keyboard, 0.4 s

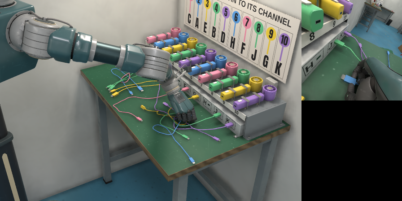R 160 898 1221, 22 97 13, 48 1 -88, 2, tips 18 34 105, 19 59 106, 6 44 71, -10 40 63, -21 39 57. Base. Camera 892, 0 55 83, 100 0 0

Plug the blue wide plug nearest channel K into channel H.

> r12 x2 thumb 0 -1 1 index 0 1 2 middle 0 0 -5 ring 0 0 -5 little 0 1 -3
